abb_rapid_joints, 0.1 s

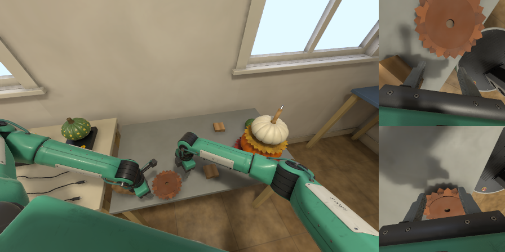R joints 56 0 -88 76 -114 79 121, 482 146 79, -13 12 -98, -71 -70 1, 64. L joints 68 65 -119 128 -140 53 38, 354 275 82, 13 -12 -98, -70 -72 -1, 64. Torso joints 720. Base. Camera 133 22 792, 67 17 -72, 24 -97 0
T_ROB_R: MoveAbsJ [56.3,0.5,-87.8,75.7,-114.4,78.6,120.7], vmax, fine, tool0;
T_ROB_R: g_MoveTo 64.0;
T_ROB_L: MoveAbsJ [68.2,64.5,-119.2,128.0,-139.8,52.7,37.6], vmax, fine, tool0;
T_ROB_L: g_MoveTo 64.1;
Set_torso [720.2];
Set_base [0.0,0.0,0.0];

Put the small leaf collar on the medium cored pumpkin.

T_ROB_R: MoveAbsJ [55.2,0.1,-88.4,73.8,-115.1,77.2,119.6], vmax, fine, tool0;
T_ROB_L: MoveAbsJ [66.0,63.2,-119.1,125.9,-141.6,51.5,38.5], vmax, fine, tool0;
Set_base [-0.2,0.0,0.0];
